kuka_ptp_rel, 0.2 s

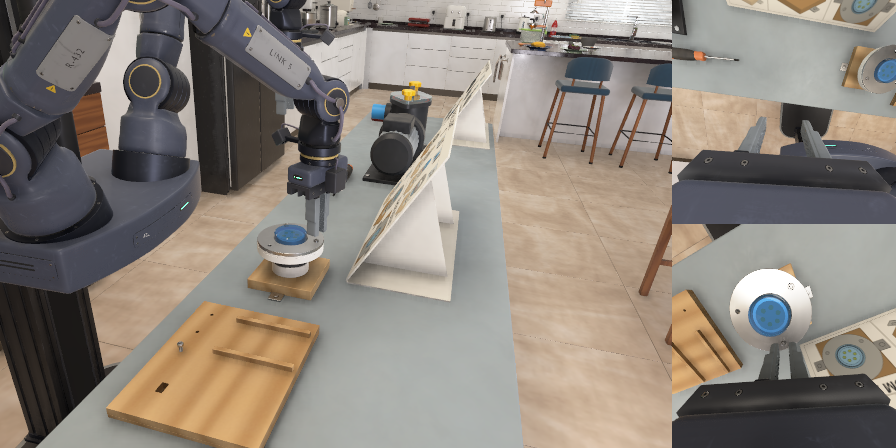R joints -13 49 16 91 -37 56 -108, 478 -26 116, 0 0 -100, 37 93 0, 13. L joints 5 0 12 116 -21 68 16, 339 236 262, 0 0 -100, 0 -100 0, 50. Torso joints 534. Base. Camera 649 -769 486, -16 89 -43, 98 20 5

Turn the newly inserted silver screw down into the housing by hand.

R: PTP_REL {A1 3.58, A2 1.05, A3 5.28, A4 -0.05, A5 -4.32, A6 1.97, A7 -22.15}
